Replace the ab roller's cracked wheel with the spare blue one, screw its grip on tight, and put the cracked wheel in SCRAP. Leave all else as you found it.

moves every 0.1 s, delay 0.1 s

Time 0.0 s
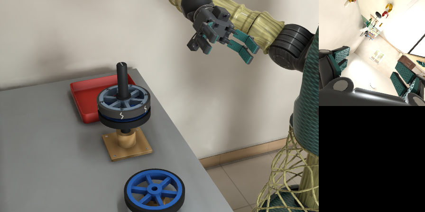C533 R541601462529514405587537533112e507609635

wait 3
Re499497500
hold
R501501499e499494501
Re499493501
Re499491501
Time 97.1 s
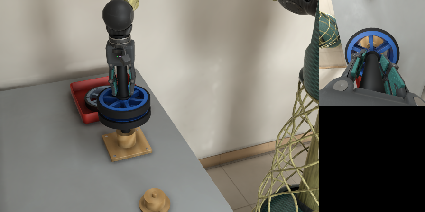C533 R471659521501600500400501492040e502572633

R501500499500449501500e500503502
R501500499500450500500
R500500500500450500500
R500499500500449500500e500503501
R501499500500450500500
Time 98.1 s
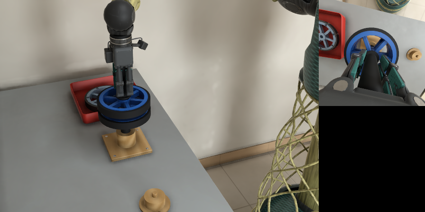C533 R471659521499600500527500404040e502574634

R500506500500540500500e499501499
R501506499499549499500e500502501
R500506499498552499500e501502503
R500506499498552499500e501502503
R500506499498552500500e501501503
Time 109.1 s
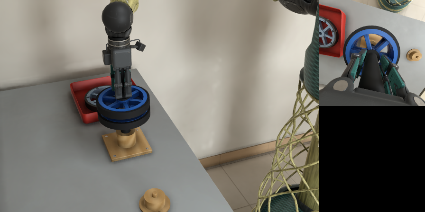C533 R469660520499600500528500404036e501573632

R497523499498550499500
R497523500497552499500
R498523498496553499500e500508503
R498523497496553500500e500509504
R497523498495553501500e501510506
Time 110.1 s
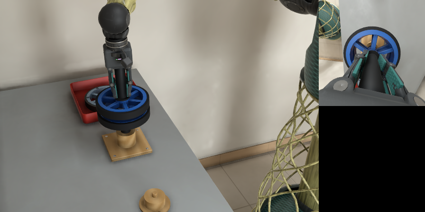C533 R469660521503600504400503494029e500570628

R495523498497553504500e501507505
R495523499497553504500e501507505
R495523499497552504500e501506505
R495523499497552504500e501506505
R495523499497552504500e501506505
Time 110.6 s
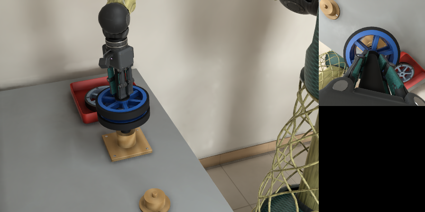C533 R469660520503600503436500577029e501569628

R495523499497552504500e501506504
R495523499498553503500e500506503
R495523499498552503500e500506503
R495523499498551503500e500505503
R495523499497547503500e500506503
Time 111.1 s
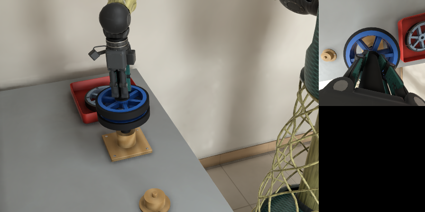C533 R469660520502600502524497597028e501568628

R495523499497541503500e500506503
R494523499497533502500e500506503
R495523499497524502500e500507503
R495523499497514503500e500509505
Re500508505
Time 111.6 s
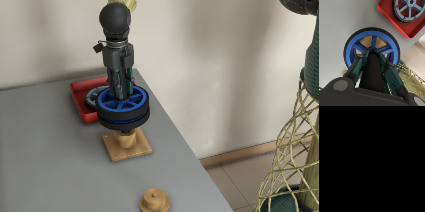C533 R469660520502600503575497566028e501566628

hold
R495523499
R497518500497504503517
R502506502
R506498504497503502500
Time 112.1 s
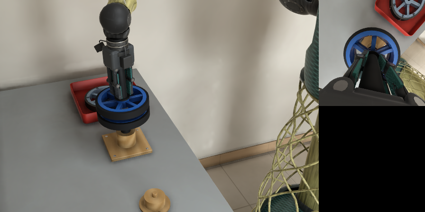C533 R469660520501600502577498563032e501566628

R505497503
R504495500499502501503
R502491498
R501484498500500500507e502500504
R501474500e503499505
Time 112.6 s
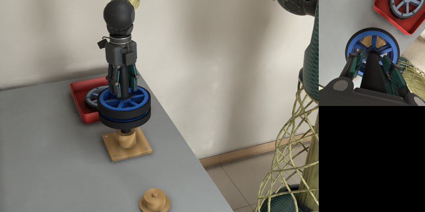C533 R471658521500600500579501561049e503567632

R501465501500500500509e505494506
R501456500500501501500e506490505
R503455499501501503506e506489504
R505458498502500508500e506487503
R507466498503500512500e505487501
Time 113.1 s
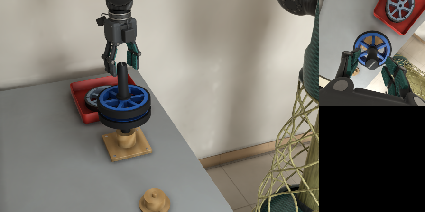C533 R471639521498600499579502561070e506564636

R510473498504500517500
R511479497504500519500
R511483497504500519500
R509487498504500515500
R506492499503500510500
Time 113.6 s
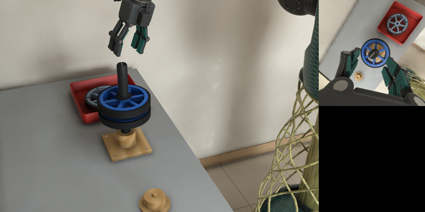C533 R475624520468595506576522562070e509556636

R503496499501500506500
hold
hold
hold
hold
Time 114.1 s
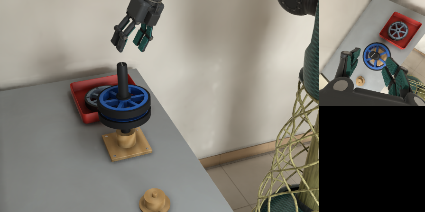C533 R477622520458591508573528562070e509553634

hold
hold
hold
hold
hold
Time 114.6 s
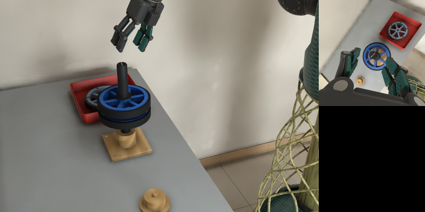C533 R477622520458591508573528562070e509553634

hold
hold
hold
hold
hold
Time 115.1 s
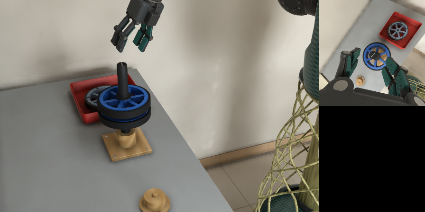C533 R477622520458591508573528562070e509553634

done
